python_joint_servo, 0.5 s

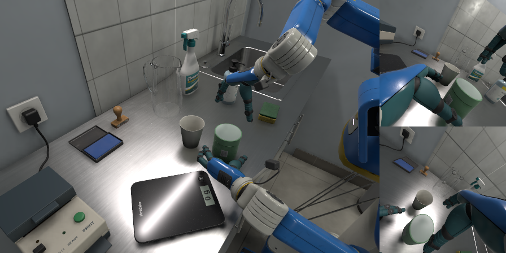R joints 117 2 -78 82 -101 96 -64, 425 244 1089, 0 0 -100, 97 -23 0, 96, tips 15 -12 123, 21 106 124, 4 106 125. L joints -26 18 32 131 85 -60 28, 395 313 973, 37 -86 -35, -92 -40 0, 96, tips 15 12 123, 21 -106 124, 4 -106 125. Torso joints 616. Camera 208 754 1461, 45 -62 -64, -79 -61 5
right.servo_j([2.047, 0.035, -1.370, 1.429, -1.769, 1.680, -1.124])
right.gripper.move(0.096)
right.move_thumb(0.015, -0.012, 0.123)
right.move_index(0.021, 0.106, 0.124)
right.move_middle(0.004, 0.106, 0.125)
left.servo_j([-0.461, 0.316, 0.562, 2.286, 1.483, -1.050, 0.497])
left.gripper.move(0.096)
left.move_thumb(0.015, 0.012, 0.123)
left.move_index(0.021, -0.106, 0.124)
left.move_middle(0.004, -0.106, 0.125)
torso.move(0.616)

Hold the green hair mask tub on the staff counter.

right.servo_j([1.999, -0.008, -1.432, 1.426, -1.811, 1.632, -1.081])
left.servo_j([-0.423, 0.222, 0.355, 2.301, 1.252, -0.965, 0.527])
